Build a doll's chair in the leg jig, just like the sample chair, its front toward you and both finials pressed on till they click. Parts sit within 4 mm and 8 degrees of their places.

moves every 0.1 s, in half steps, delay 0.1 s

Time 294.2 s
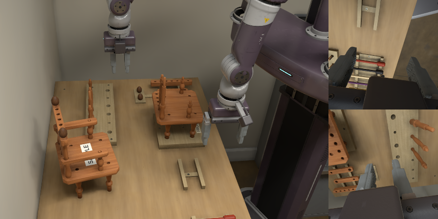C538 R471677529501600500401501486031e516564538 L552684456500600500599500514090e574560461

R405550543
R416546538
R432538531
R453526522
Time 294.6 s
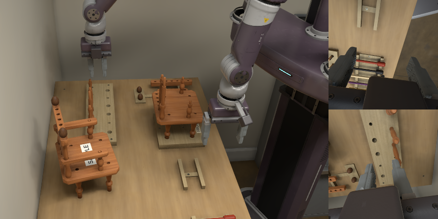C538 R452687537502600500401502485031e505582543 L552684456500600500599500514090e574560461

R471516514
R485506506
hold
hold
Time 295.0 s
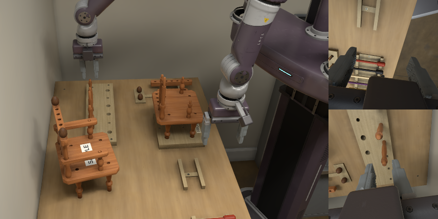C538 R446690540501600500401501486031e502590545 L552684456500600500599500514090e574560461

hold
R502518499
R502538499
R503544498
R502538499
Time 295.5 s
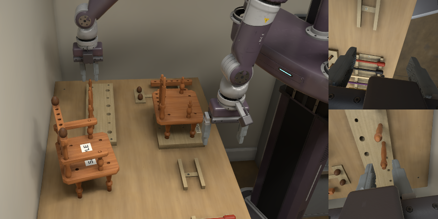C538 R446694540500600500401501486031e501594545 L552684456500600500599500514090e574560461

R502524499
R502510499499500503469
hold
hold
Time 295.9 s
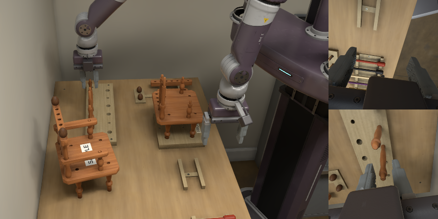C538 R446701540500600500401500486030e500599545 L552684456500600500599500514090e574560461

hold
R503494498
R503474498
R506450499
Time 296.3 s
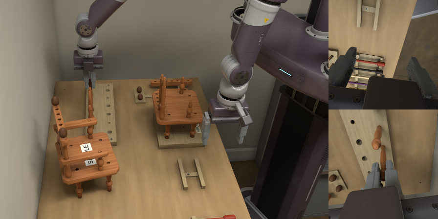C538 R446700540500600500401500486011e500598545 L552684456500600500599500514090e574560461

R518430492
R536424482
R564428462
R592438447
